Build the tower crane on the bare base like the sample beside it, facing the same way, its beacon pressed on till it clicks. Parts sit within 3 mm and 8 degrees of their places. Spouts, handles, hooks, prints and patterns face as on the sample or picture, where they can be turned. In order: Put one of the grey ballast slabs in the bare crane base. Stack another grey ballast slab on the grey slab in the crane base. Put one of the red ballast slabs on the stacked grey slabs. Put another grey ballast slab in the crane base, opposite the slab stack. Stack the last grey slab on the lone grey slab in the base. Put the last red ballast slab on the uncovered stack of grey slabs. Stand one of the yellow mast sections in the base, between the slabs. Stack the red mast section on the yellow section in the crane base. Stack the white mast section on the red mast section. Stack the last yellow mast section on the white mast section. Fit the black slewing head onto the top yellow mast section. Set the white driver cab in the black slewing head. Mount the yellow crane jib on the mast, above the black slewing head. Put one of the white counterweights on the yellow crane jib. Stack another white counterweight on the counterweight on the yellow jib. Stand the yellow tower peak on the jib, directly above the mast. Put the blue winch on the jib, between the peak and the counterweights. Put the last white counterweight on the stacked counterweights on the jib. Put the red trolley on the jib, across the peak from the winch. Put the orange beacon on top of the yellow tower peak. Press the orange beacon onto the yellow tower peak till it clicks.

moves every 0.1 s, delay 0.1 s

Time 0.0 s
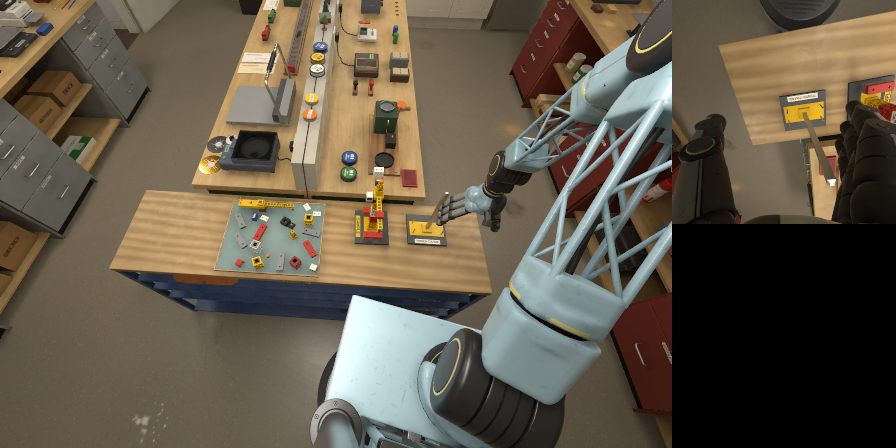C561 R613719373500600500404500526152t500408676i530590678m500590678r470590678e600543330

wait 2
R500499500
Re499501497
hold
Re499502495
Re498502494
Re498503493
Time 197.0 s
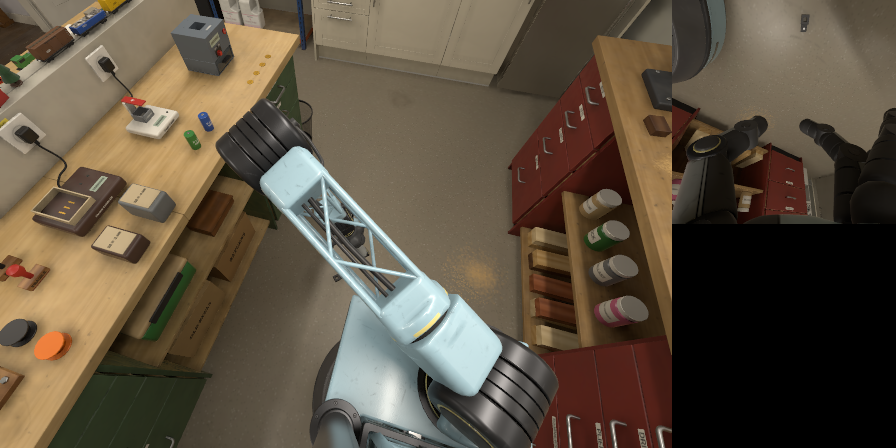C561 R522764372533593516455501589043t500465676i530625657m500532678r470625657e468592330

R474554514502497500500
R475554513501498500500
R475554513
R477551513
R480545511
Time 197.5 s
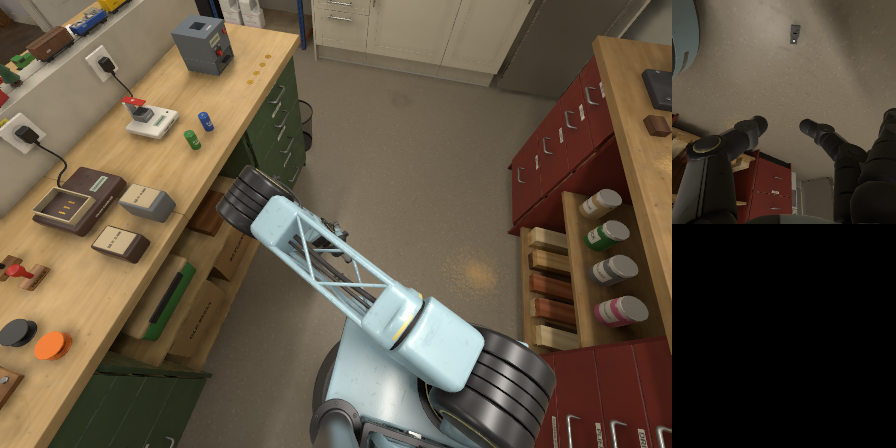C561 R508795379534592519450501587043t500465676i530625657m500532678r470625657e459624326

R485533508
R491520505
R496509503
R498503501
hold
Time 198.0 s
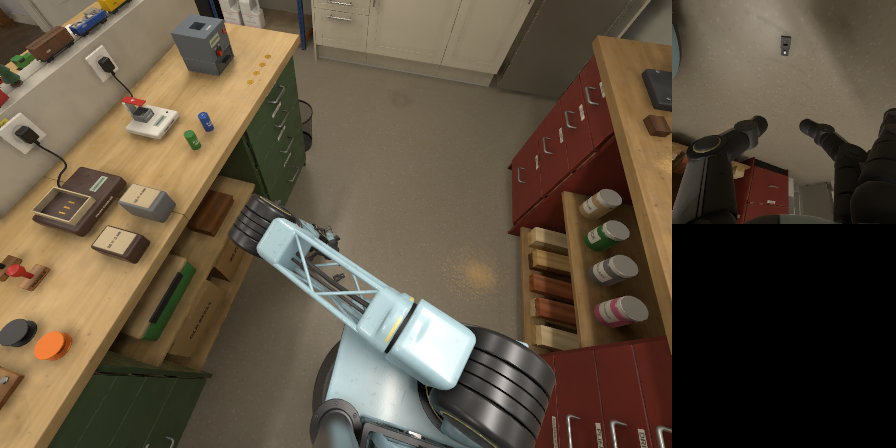C561 R501811384534592519450500587043t500465676i530625657m500532678r470625657e458642324

hold
hold
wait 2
R501499500
hold
hold
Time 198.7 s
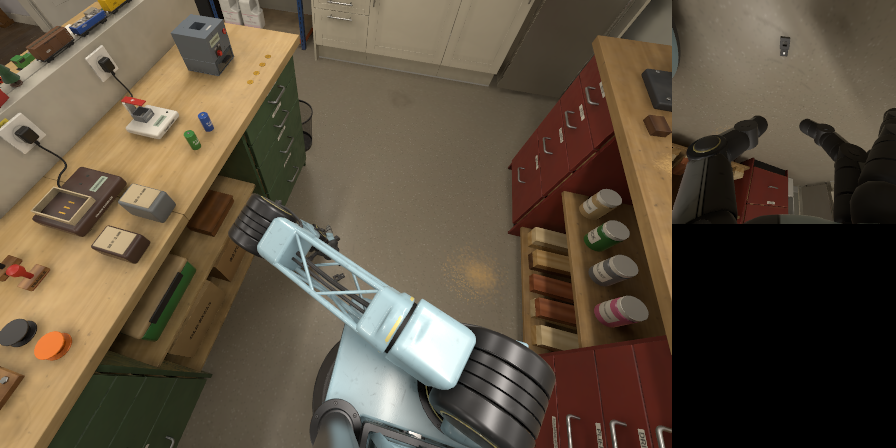C561 R501811383533592519450500587043t500465676i530625657m500532678r470625657e459641324

hold
R500502500
R500505500e498507497
R501509500e498511497
R501513500e499513499
R500516500e500516500
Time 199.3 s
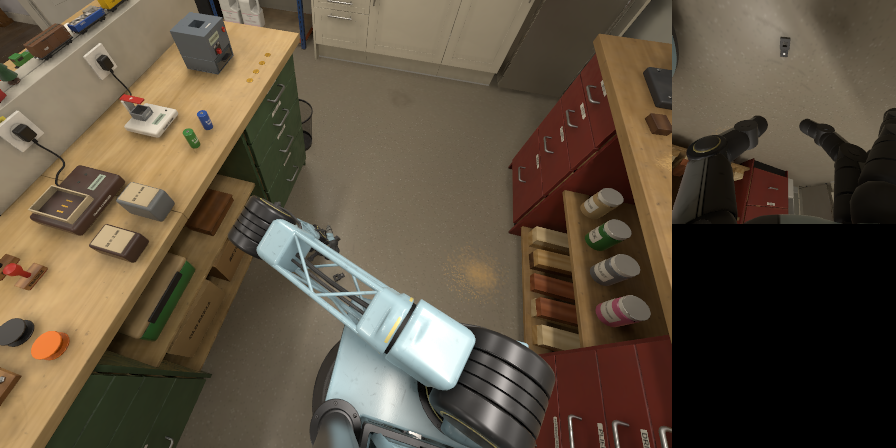C561 R501811384533592519450500587043t500465676i530625657m500532678r470625657e458642324

R500519500e500520500
R500523500e500523499
R500524499e500524500
R499523500e500523500
R499522500e500523500
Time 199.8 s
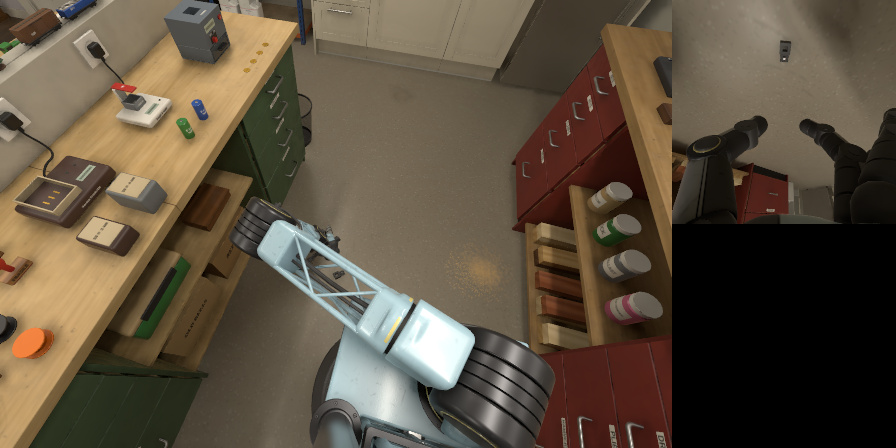C561 R501812383534592519450500587043t500465676i530625657m500532678r470625657e458642324

R500522500e500522500
R500520500e500521500
R500519500e500519500
R500518500e500518500
R500518500e500518501
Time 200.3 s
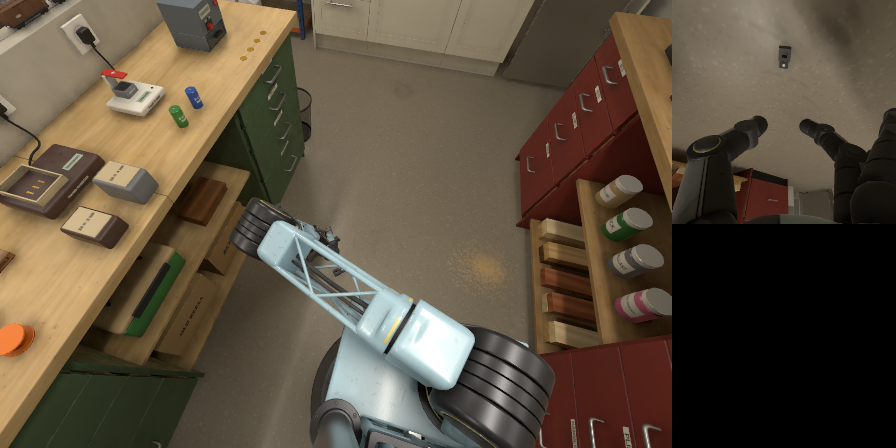C561 R501812383534592519450500587043t500465676i530625657m500532678r470625657e458643324

R500519500e500520500
R500518500e500518500
R500517500e500518500
R500518500e500518500
R500519500e500519500
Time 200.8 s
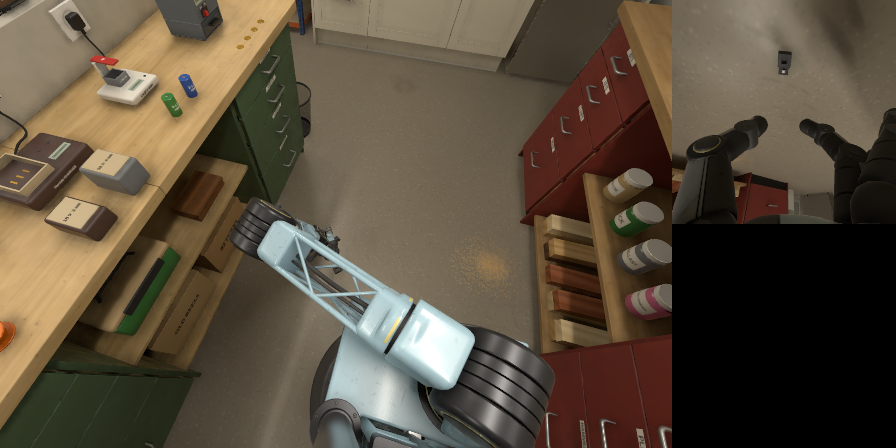C561 R501813383534592519450500587043t500465676i530625657m500532678r470625657e458644324

R500519500e500519501
R500520500e500520500
R500520500e500520500
R500520500e500521500
R500519500e500520500
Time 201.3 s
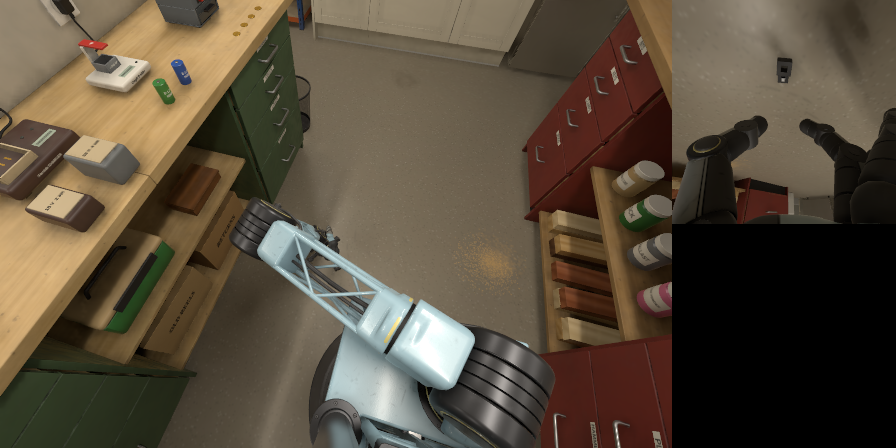C561 R501812383534592519450500587043t500465676i530625657m500532678r470625657e458643324

R500518500e500519500
R500517500e500518500
R500517500e500517501
R500519500e500519501
R500521500e500521500
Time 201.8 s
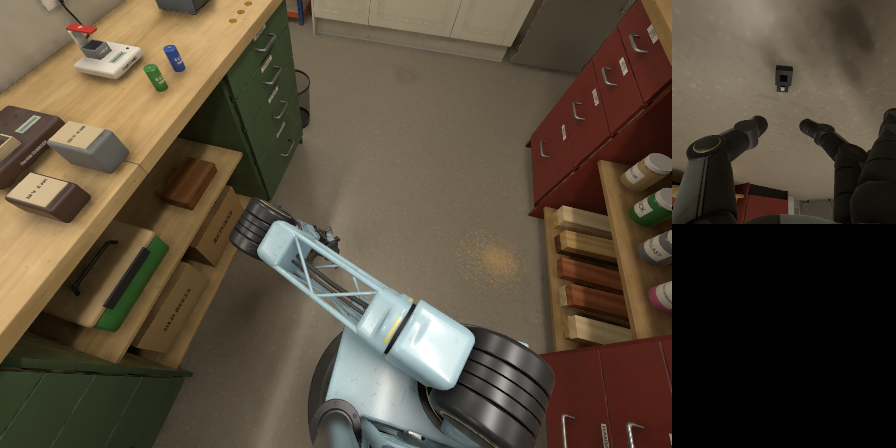C561 R501812383533592519450500587043t500465676i530625657m500532678r470625657e458643324

R500521500e500521500
R500520500e500521500
R500520500e500520500
R500520500e500520500
R500519500e500519500
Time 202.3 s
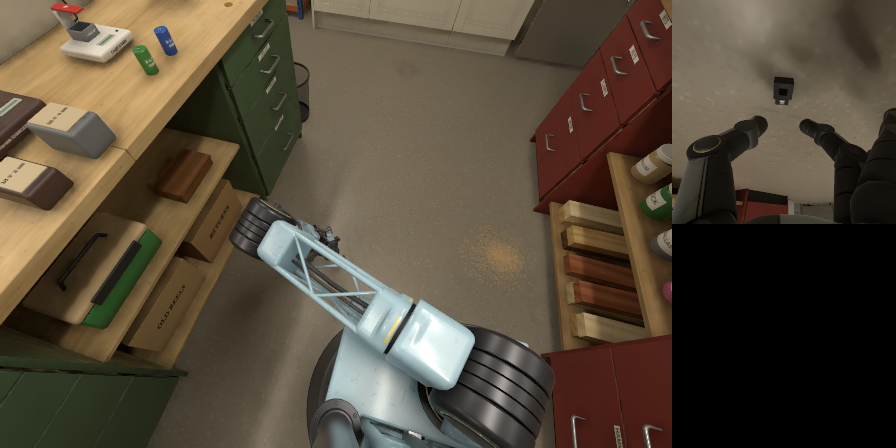C561 R501812384534592519450500587043t500465676i530625657m500532678r470625657e458642324

R500515500e500516501
R500511500e499511500
R501508500e500508501
Re500504500
R500501500
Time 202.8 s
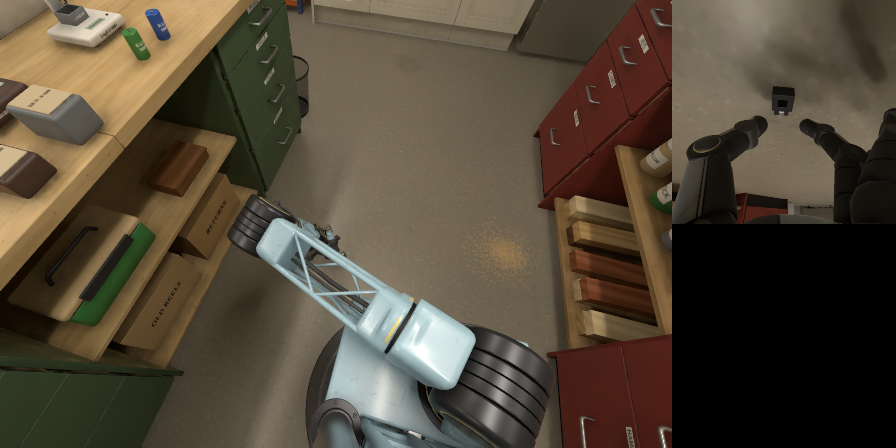C561 R501810384533592519450500587043t500465676i530625657m500532678r470625657e458641324

hold
hold
hold
R500506498500503500500
R500513496500505500500
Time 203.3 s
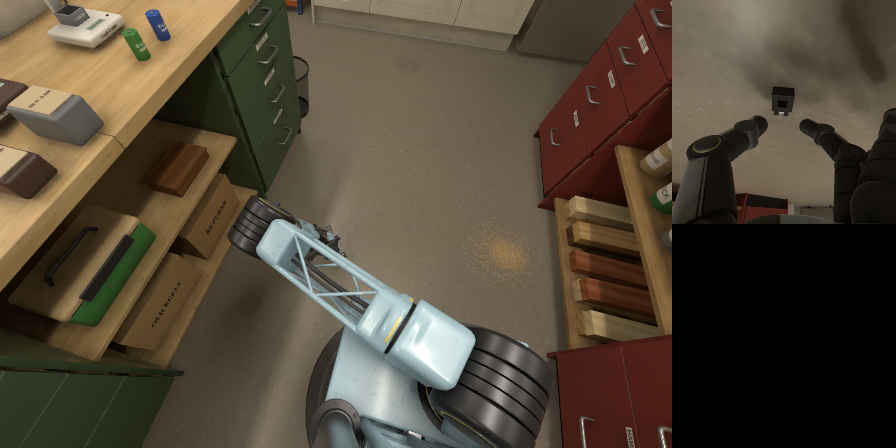C561 R501811384534592519451500587043t500465676i530625657m500532678r470625657e458642324

R500518497
R499519500501501500500
R500516500
R500511500
hold
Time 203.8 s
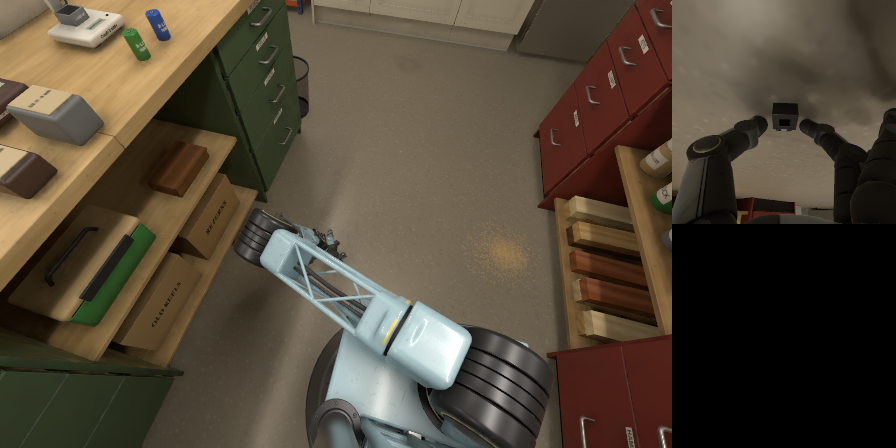C561 R501820382535592518454500589043t500465676i530625657m500532678r470625657e459652322

hold
Rt500501500m500499500
Rt500505500m500495500
hold
Rm500495500
Rt500505500m500495500
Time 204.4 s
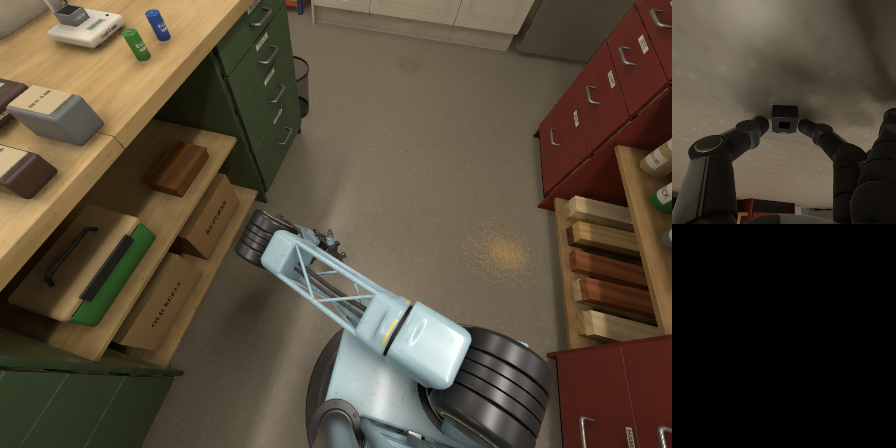C561 R501820382535592518454500589037t500468676i530625657m500528678r470625657e459652322

Rt500505500m500495500
Rm500495500
Rt500504499i500498502m500493498r500498502
R500501500t500509497i500494505m500484494r500494505
Rt500513495i500493506m500478491r500493506
R500499500t500513495i500493506r500493506
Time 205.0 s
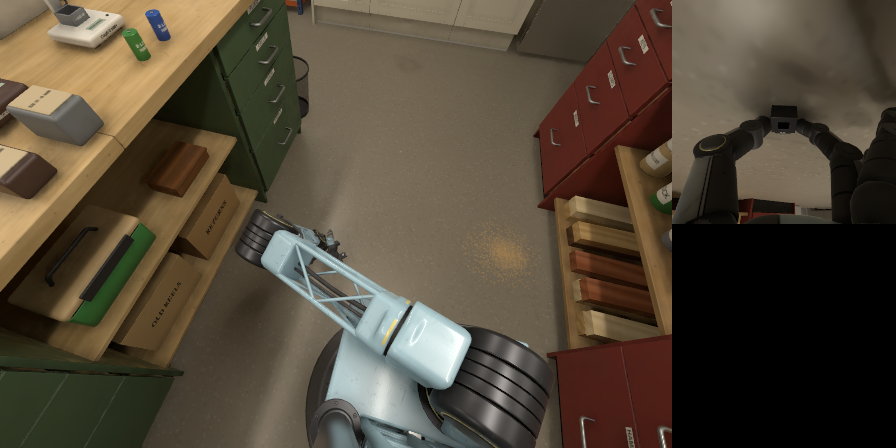C561 R501821383535592518454500589029t500472676i530622660m500524678r470622660e459652322

R500492500t500514495i500492506m500478492r500492506
R500483500i500492506r500492506
R500471500i500492506r500492506
R501463500i500492505r500492505
R500467501i500492505r500492505
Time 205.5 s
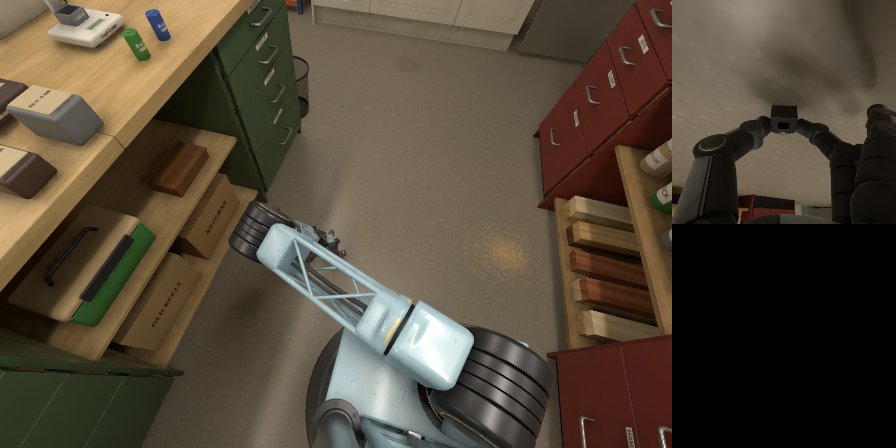C561 R501811382534592519454499589028t500473675i530611668m500524678r470611668e458645322

R500478500i500496503r500496503
R500490499i500495503r500495503
hold
R500500500i500501499r500500499
Rr500500499
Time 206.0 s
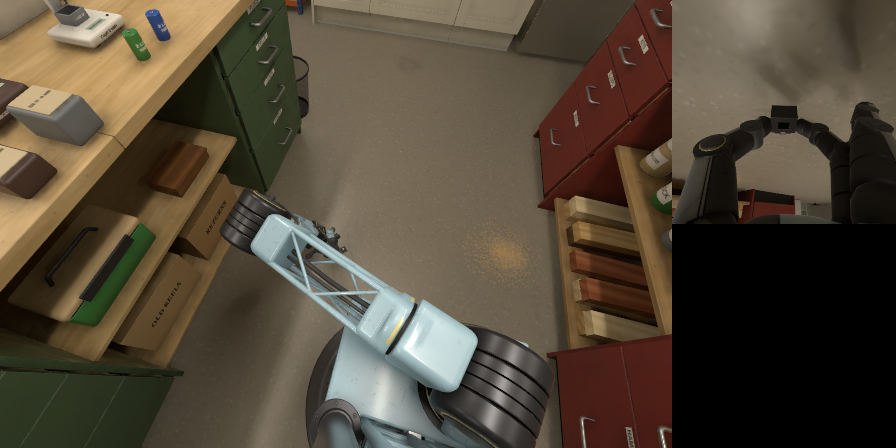C561 R501803382534592518454500589028t500473675i530598676m500524678r470602674e457635323

Rr500498501
Rr500494503
R501499500
R500497500
R500493500r500497501e500493500
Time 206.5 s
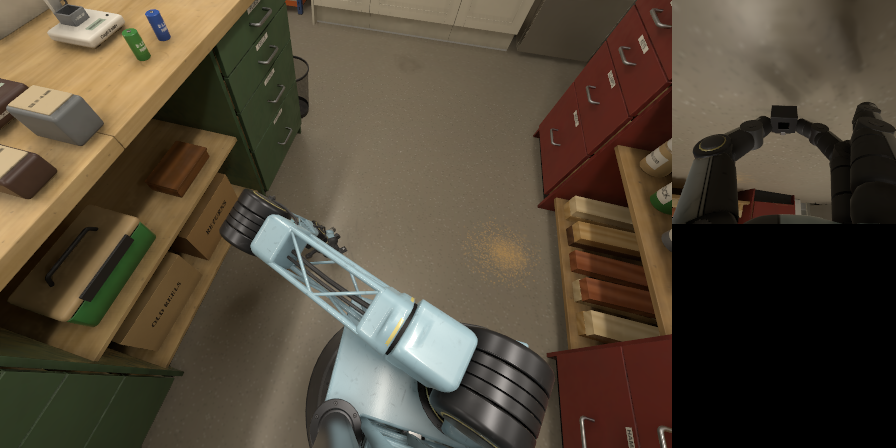C561 R501803382535592518454500589028t500473675i530602674m500524678r470598675e457635323

R500490500e501490501
R500487500e501487501
R500485500e500485500
R500481500e500482500
R500478500e500478500
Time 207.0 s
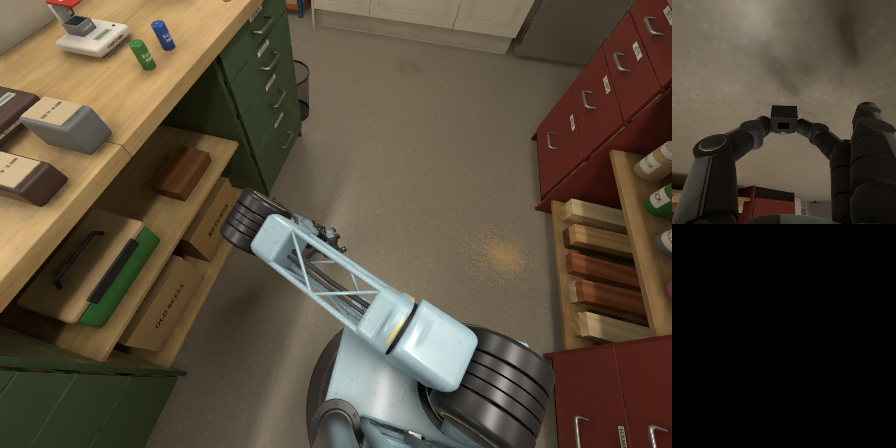C561 R501803382535592518454500589028t500473675i530602674m500524678r470595676e457634323

R500475500e500476500
R500473500e500474500
R500472500e500473500
R500475500e500475500
R500478500e500479500
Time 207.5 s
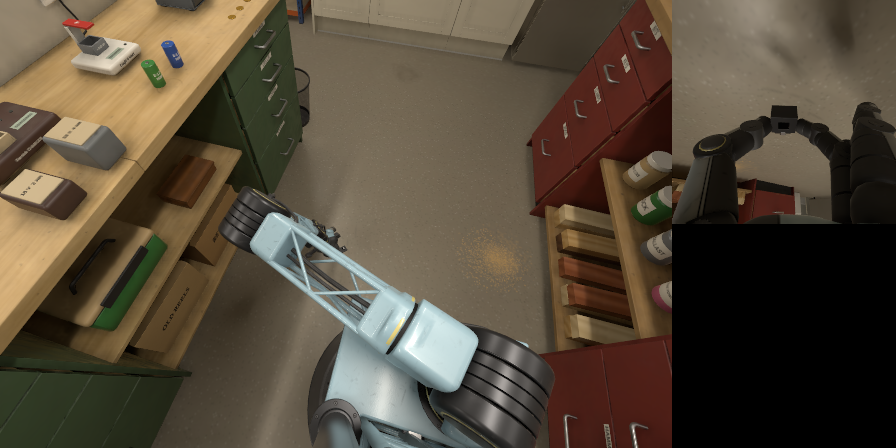C561 R501801383535592518454499589028t500473675i530602674m500524678r470595676e457633323

R500478500e500479500
R500478500e500478500
R500478500e500478500
R500478500e500478500
R500479500e500479500
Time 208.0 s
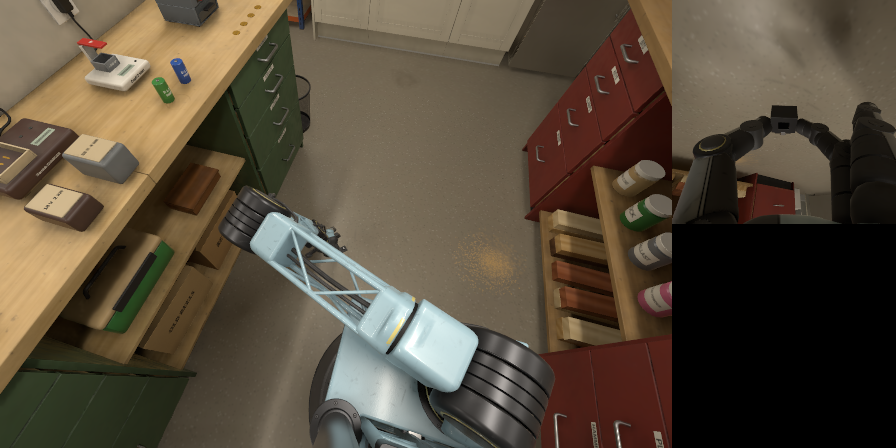C561 R501801382535592518454500589028t500473675i530602674m500524678r470595676e457634323

R500480500e500481499
R500479500e499480499
R499480500e500481500
R500482500e500482500
R500483500e500483500
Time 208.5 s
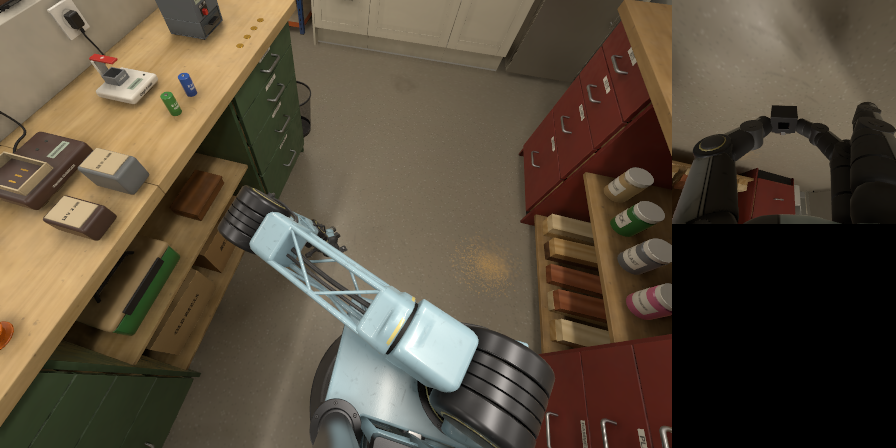C561 R501801382535592518454500589028t500473675i530602674m500524678r470595676e457634323

R500484500e500484500
R500483500e500484500
R500482500e500482500
R500482500e500483500
R500480500e500481500
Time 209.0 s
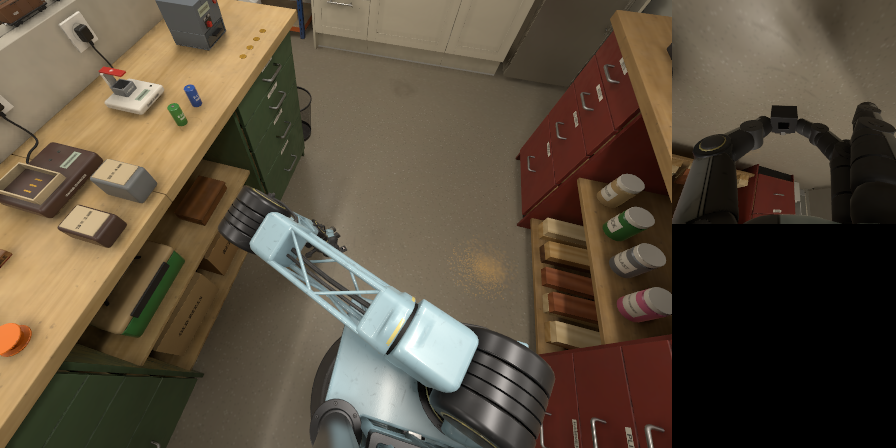C561 R501801383535592518454499589028t500473675i530602674m500524678r470595676e457633323

R500479500e500480500
R500479500e500479500
R501480500e500480500
R500480500e500480500
R500481500e500481500
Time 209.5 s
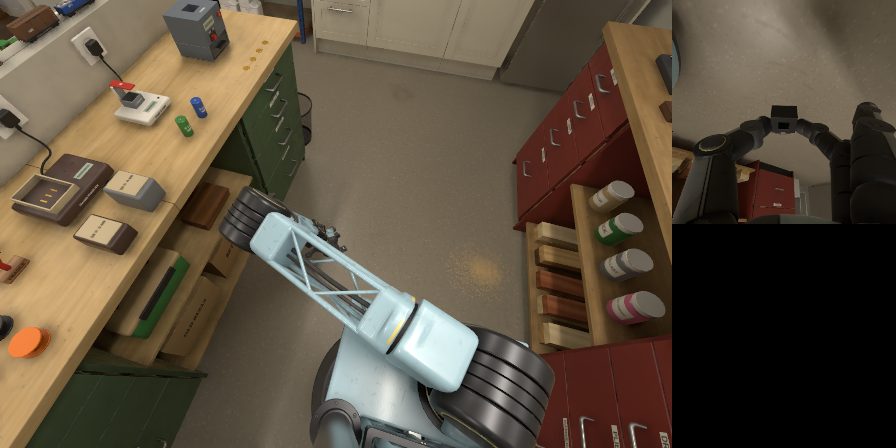C561 R501801383535592518454500589028t500473675i530602674m500524678r470595676e457634323

R500481500e500482500
R500480500e500481500
R500479500e500480500
R500478500e500478500
R500478500e500479500
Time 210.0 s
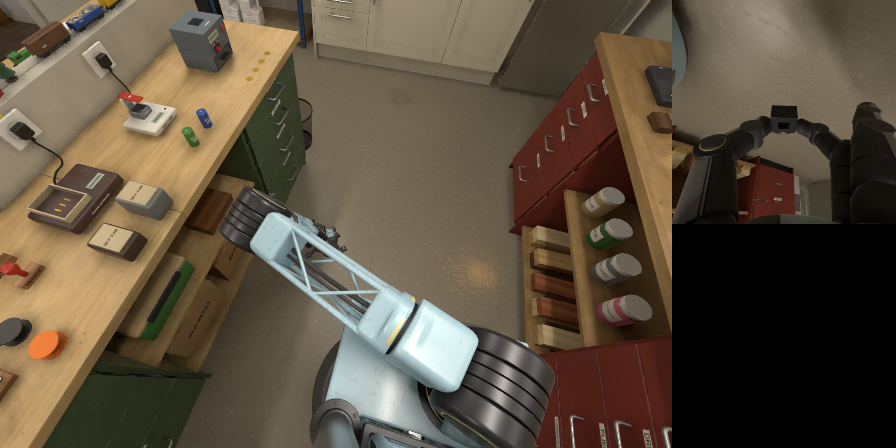C561 R501801383535592518454500589028t500473675i530602674m500524678r470595676e457633323

R500479499e500479500
R500479499e500480500
R501477500e500478500
R500476500e500477500
R500478500e500479500
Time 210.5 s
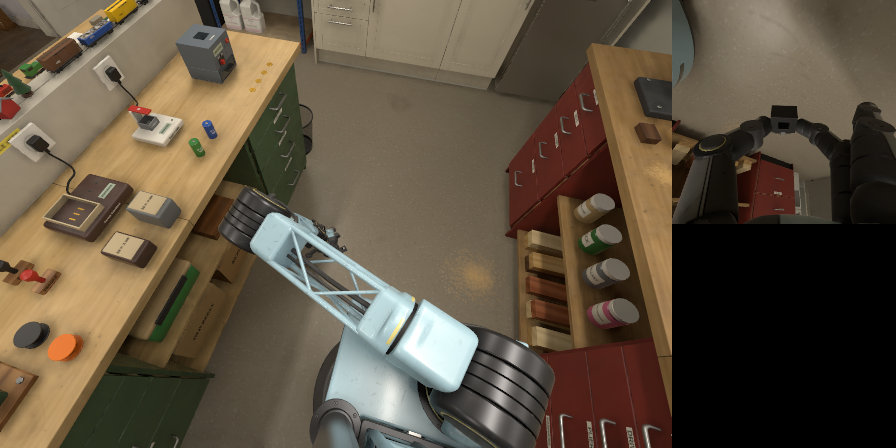C561 R501801382535592518454500589028t500473675i530602674m500524678r470595676e457634323

R500480500e500480500
R500481500e500482500
R500483500e500484500
R500486500e500487499
R501491500e501491501
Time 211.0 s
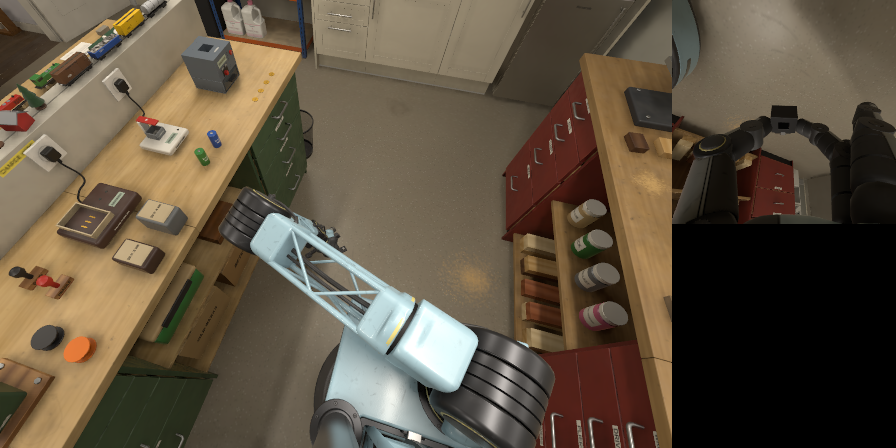C561 R501802383535592518454500589028t500473675i530602674m500524678r470595676e457634323

R501494500e500494500
R501497499e500497500
R499497500
hold
hold
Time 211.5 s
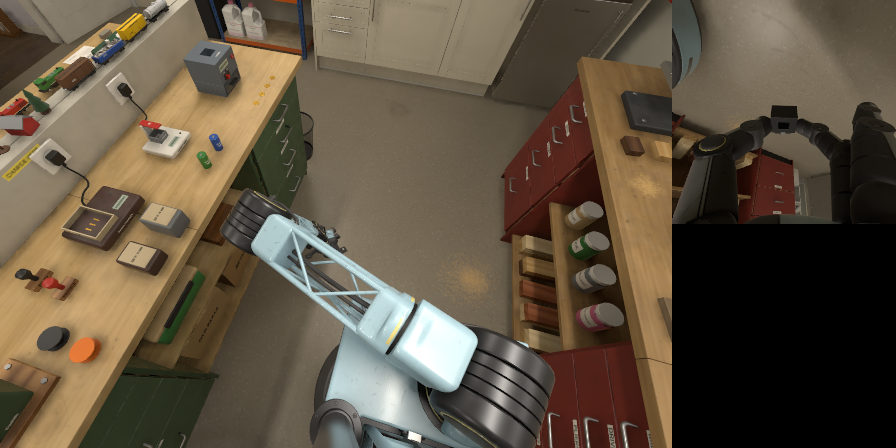C561 R501803382535592518454500589028t500473675i530602674m500524678r470595676e457635323

hold
R501494499
R502487499
R507477496
R513469492
R519458488
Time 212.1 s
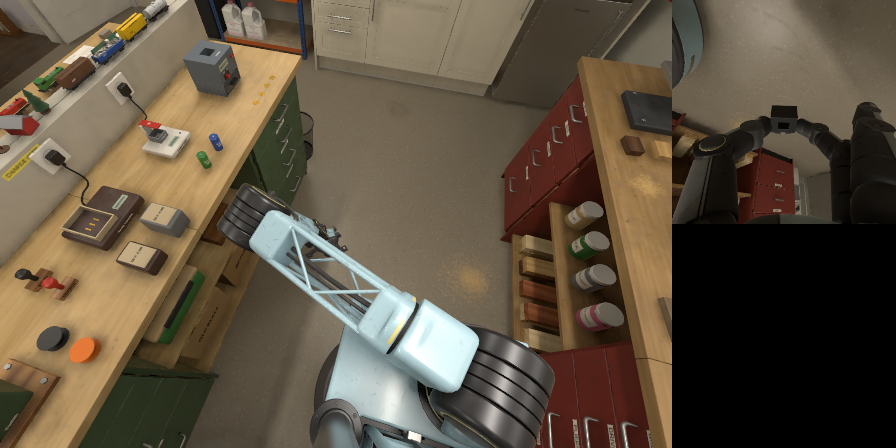C561 R502798382534592518454499589028t500473675i530602674m500524678r470595676e457629323

R524449485
R526445484499503499500
R527445484499506499500
R527445485499510499500
R527444485499514500500
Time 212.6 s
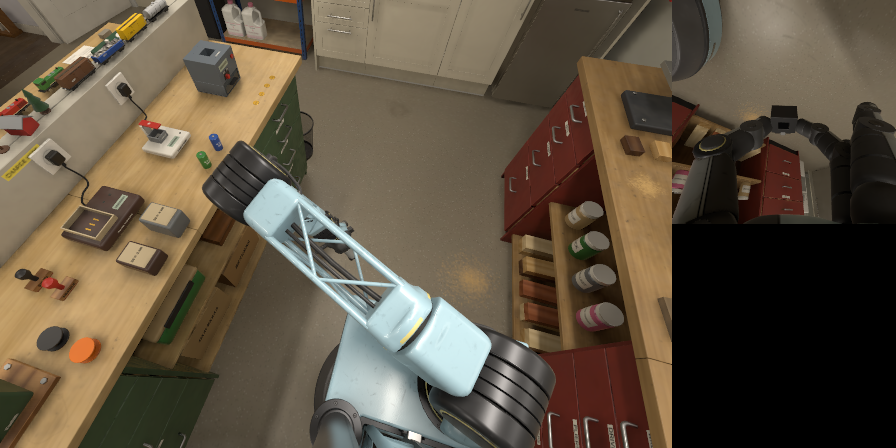C561 R516768373535592517459499591028t500473675i530602674m500524678r470595676e463595325

R527444484499518500500
R527445485499521499500
R527445485499522499500
R527444485499522499500
R528444485499522499500e511461481
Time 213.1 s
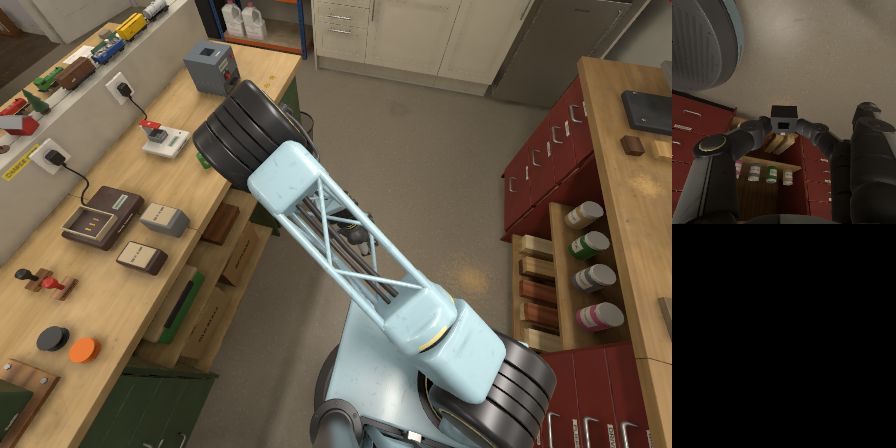C561 R529741365538592505489499599028t500473675i530602674m500524678r470595676e471572322

R527444485499523499500e511464479
R526444486499523499500e513464479
R526444486499522499500
R527444486499522499500
R527444485499522499500
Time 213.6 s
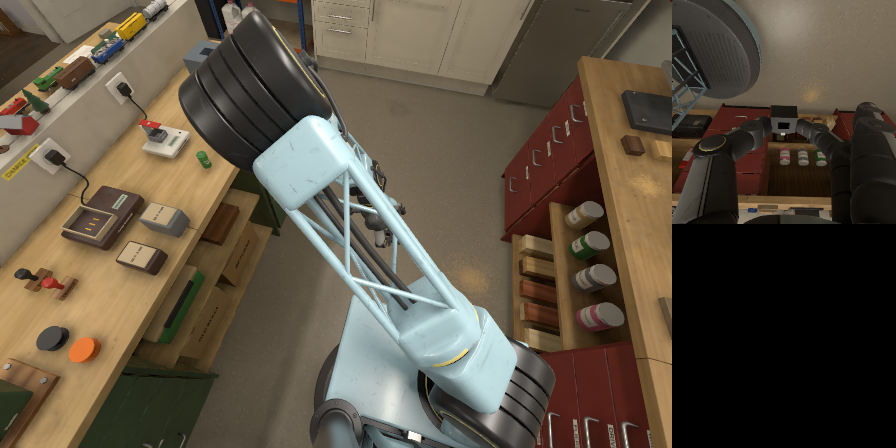C561 R545707355536592487534500594028t500473675i530602674m500524678r470595676e482546309

R527444486499522499500
R527444486499523499500
R527444486499523499500e514477479
R527444486499522499500
R527443486498521499500
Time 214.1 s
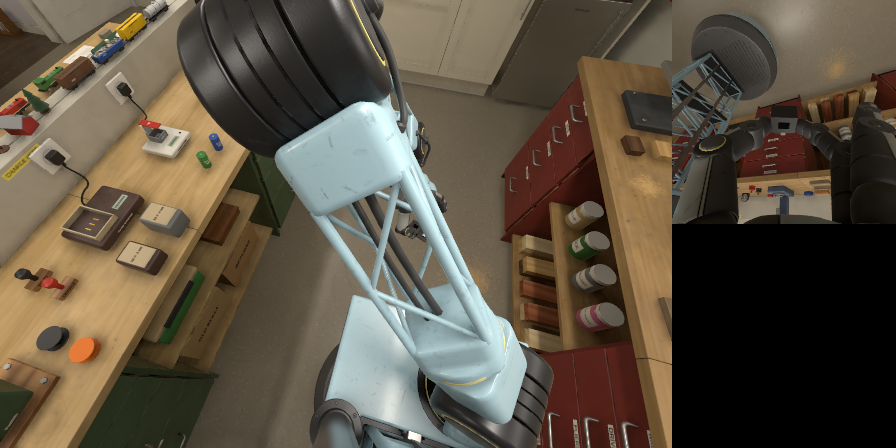C561 R560677347527593474570500572028t500473675i530602674m500524678r470595676e494529296

R527443486498521499500
R528443486499519498500e517481478
R527444486499515498500e516483477
R525448486498510499500e516484477
R522455488498506499500e514487479
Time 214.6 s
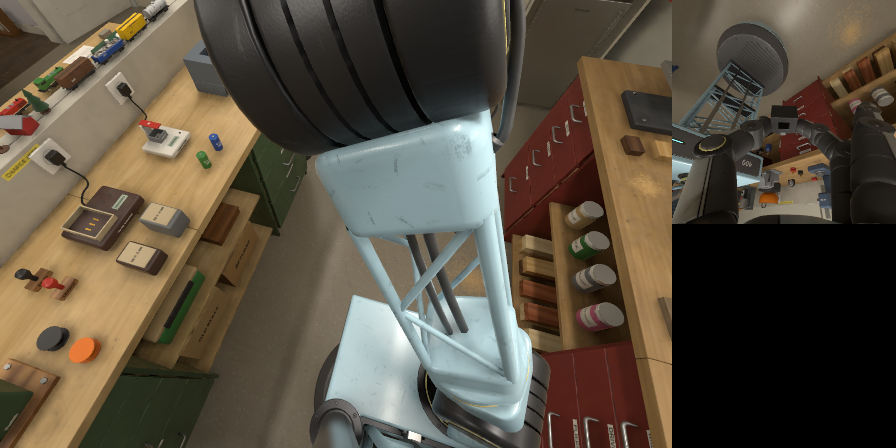C561 R572649339518593467588500547028t500473675i530602674m500524678r470595676e503519286

R516467492499503499500e509491485
R510479495e504496492
R505490499e500500498
hold
hold
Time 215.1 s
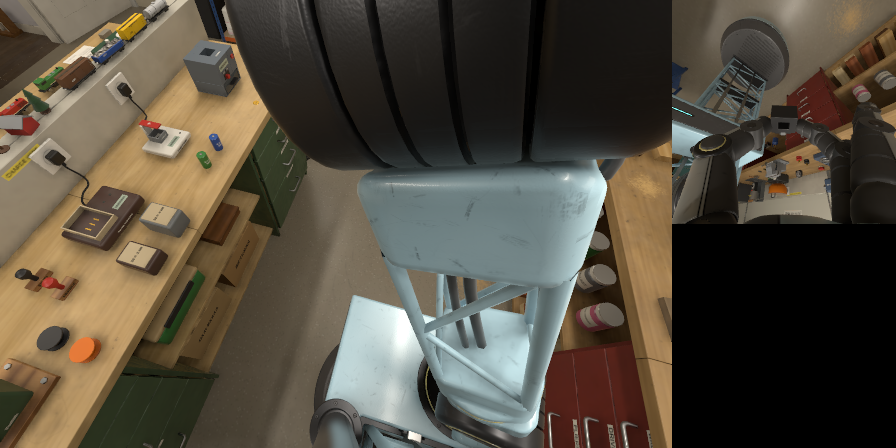C561 R580634335516592465591500541028t500473675i530602674m500524678r470595676e509514277

hold
hold
B498500500
B494500500
B490500500
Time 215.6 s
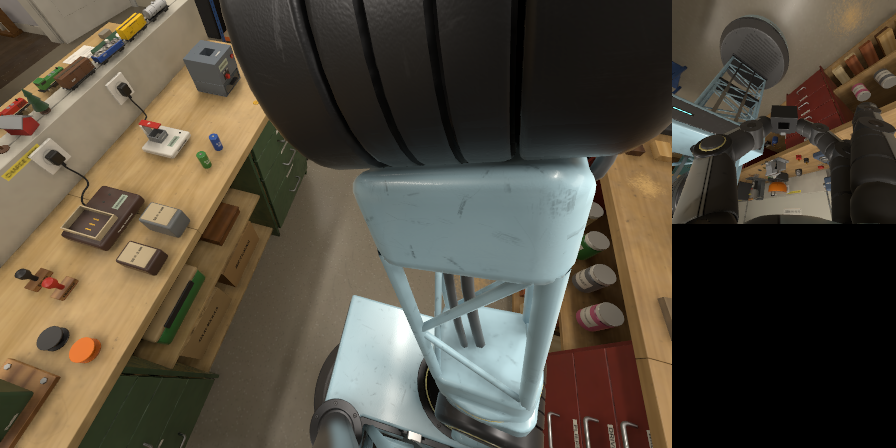C561 R580634335516592464591500541028t500473675i530602674m500524678r470595676e508514277

B486500500
B482500500
B478500500
B474500501
B470500501
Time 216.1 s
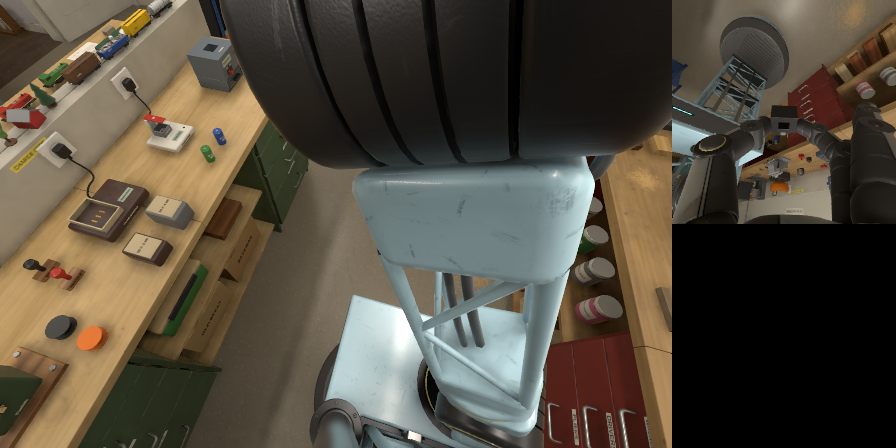C561 R580634335516592464591500541028t500473675i530602674m500524678r470595676e508514276

B466500500
B462500500
B459500500
B456500501
B452500501
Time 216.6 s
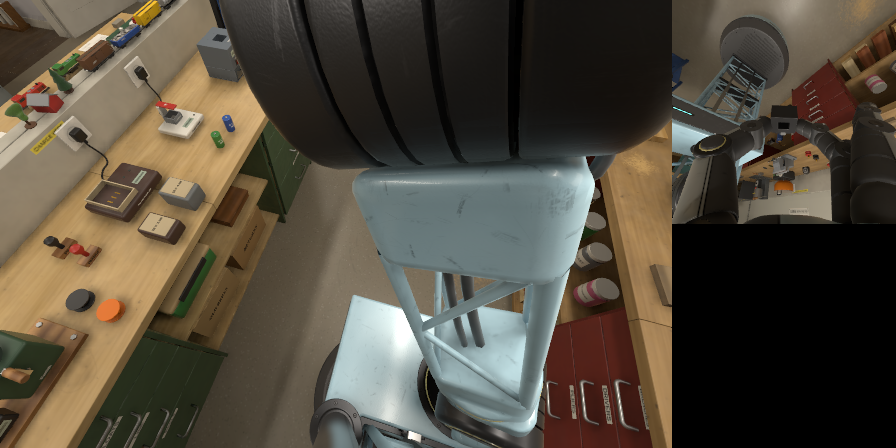C561 R580634335516592464591500541028t500473675i530602674m500524678r470595676e508514275

B449500501
B446500500
B443500500
B441500500
B438500501
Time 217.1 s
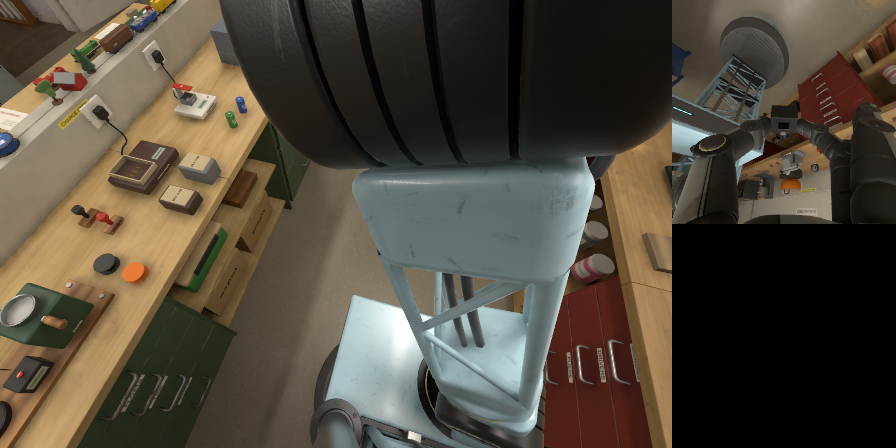C561 R580634335516592464591500541028t500473675i530602674m500524678r470595676e507514274

B436500501
B434500501
B432500501
B430500501
B429500501
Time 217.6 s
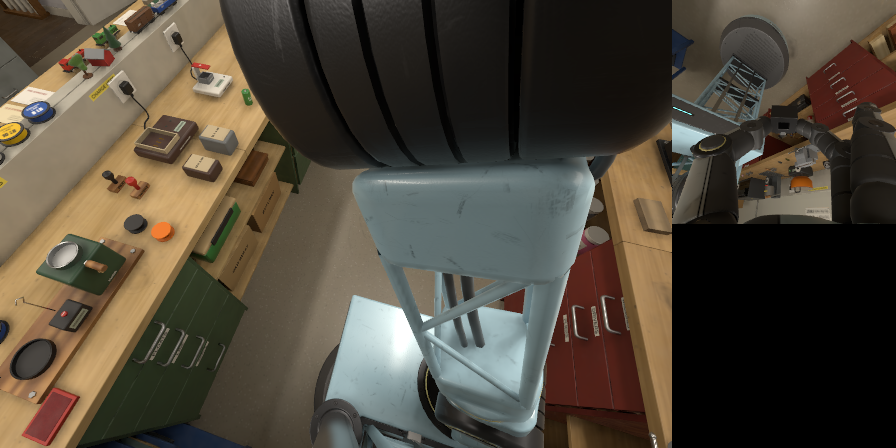C561 R580634335516592464591500541028t500473675i530602674m500524678r470595676e508514278

B428500501
B427500500
B426500500
B425500501
B424500501
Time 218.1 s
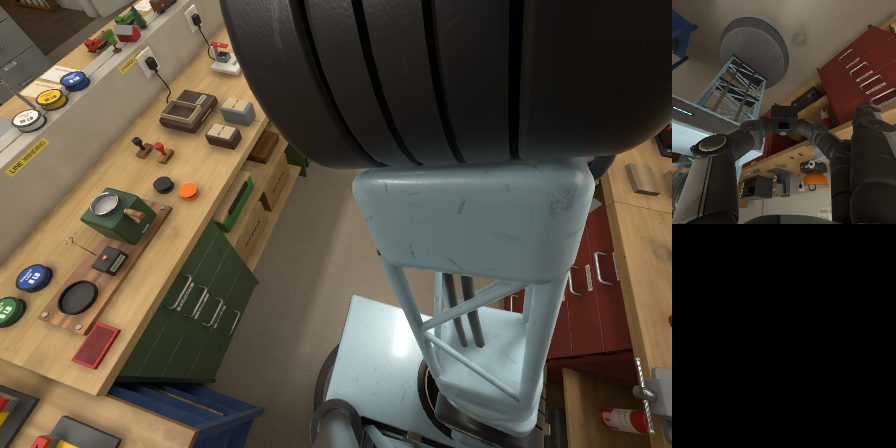C561 R580634335516592464591500541028t500473675i530602674m500524678r470595676e507514274

B425500501
B425500501
B425500501
B426500501
B427500501
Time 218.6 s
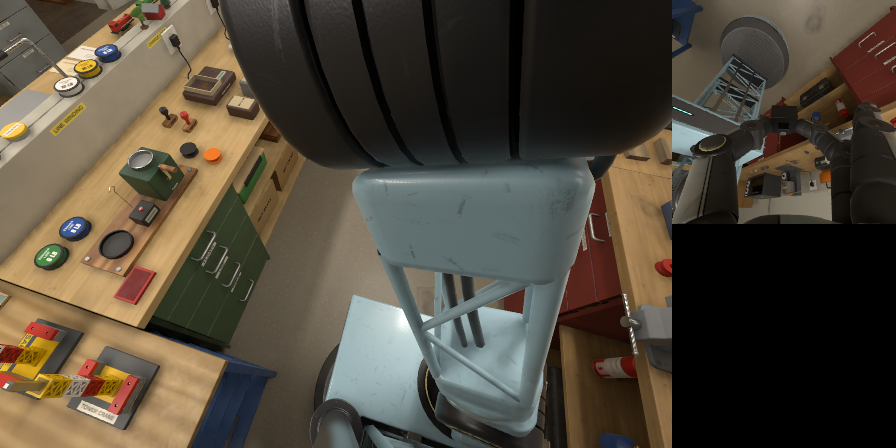C561 R580634335516592464591500541028t500473675i530602674m500524678r470595676e508514278

R501500500 B428500501
B429500500
B430500500
B432500501
B434500501
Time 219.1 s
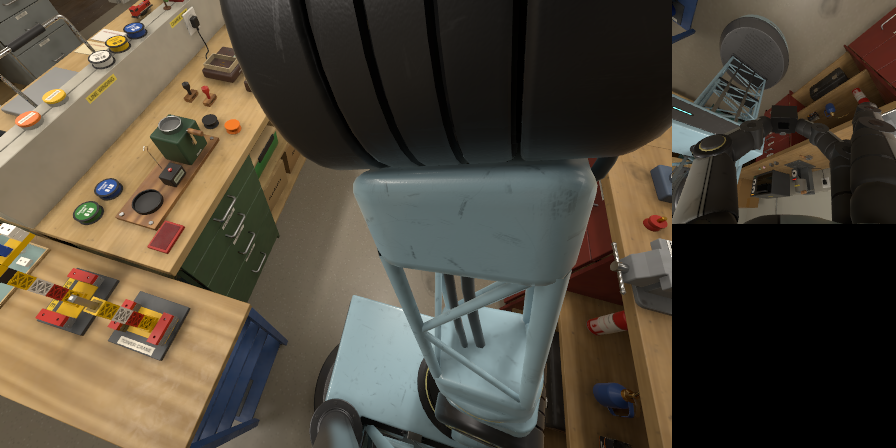C561 R580634335516592464591500541028t500473675i530602674m500524678r470595676e507514274

B436500501
B439500501
B441500501
B444500500
B446500500
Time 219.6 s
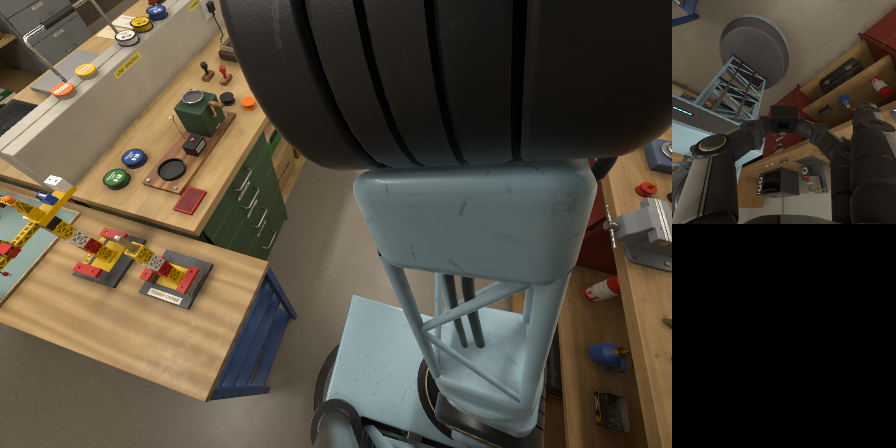C561 R580634335516592464591500541028t500473675i530602674m500524678r470595676e508514275

B449500500
B453500501
B456500501
B459500501
B463500500
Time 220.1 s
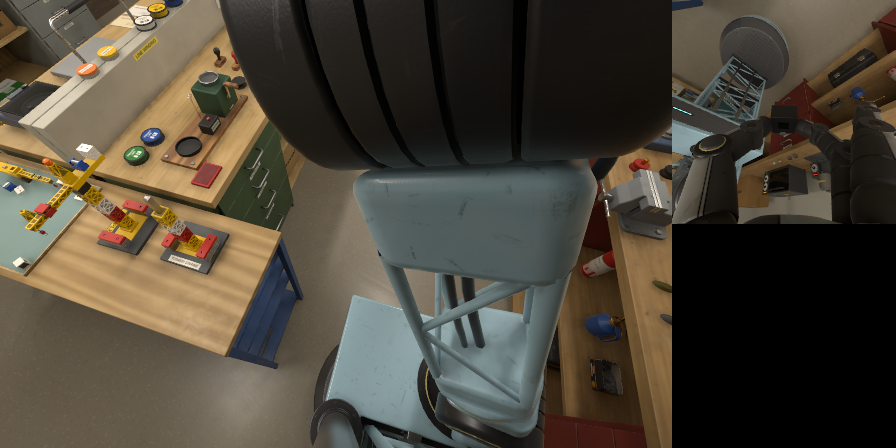C561 R580634335516592464591500541028t500473675i530602674m500524678r470595676e508514277

B467500500
B471500500
B475500500
B478500500
B482500500
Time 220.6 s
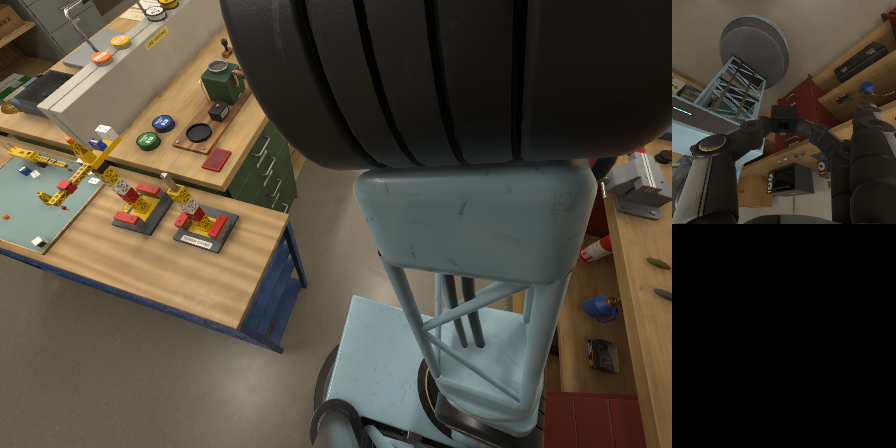C561 R580634335516592464591500541028t500473675i530602674m500524678r470595676e508514277

B486500500
B491500500
B495500500
B498500499
B497500496
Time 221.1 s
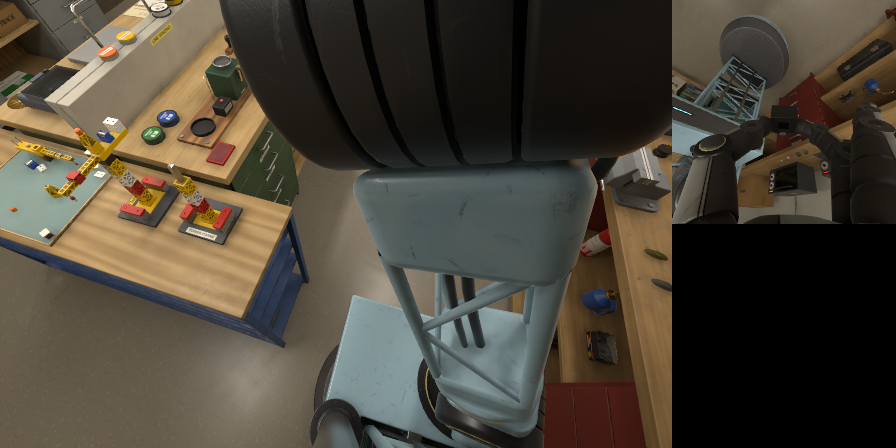C561 R580634335516592464591500541028t500473675i530602674m500524678r470595676e508514278

B494500490
B490500483
B487500477
B483500471
B480501466
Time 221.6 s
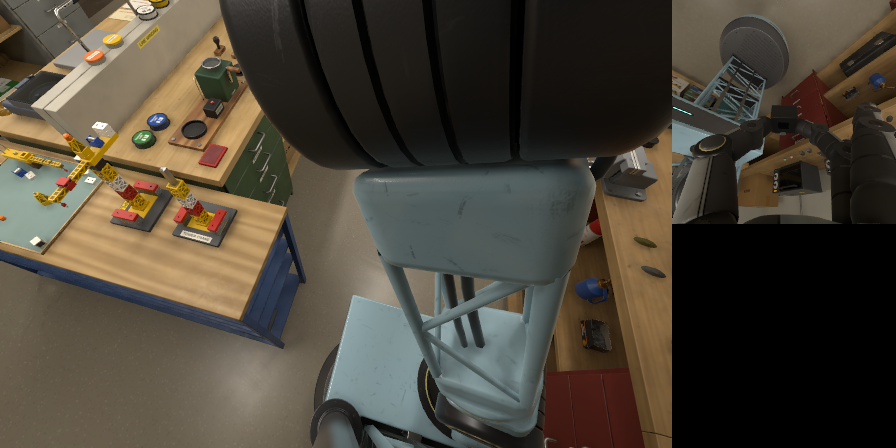C561 R580634335516592464591500541028t500473675i530602674m500524678r470595676e509514277

B477501460
B473501456
B470501452
B468501446
R501500500 B465502441
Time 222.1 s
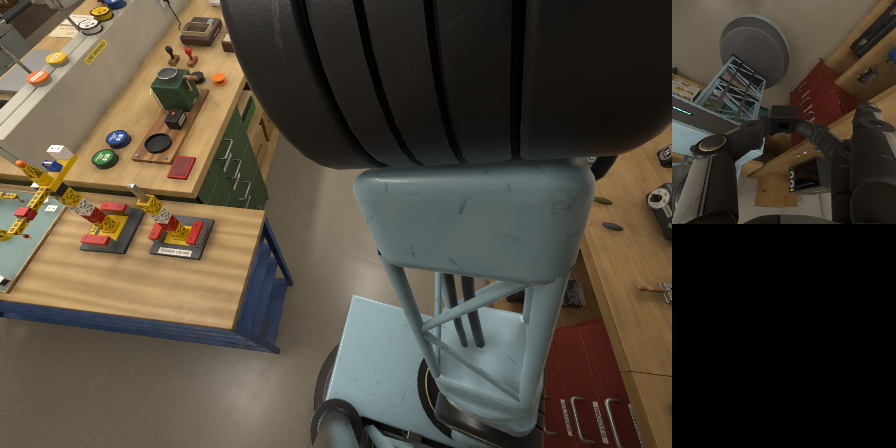C561 R580634335516592464591500541028t500473675i530602674m500524678r470595676e509514277

B462502437
R501499499500501500500 B460502435
R500499499 B459503432
B457503428
B456503427
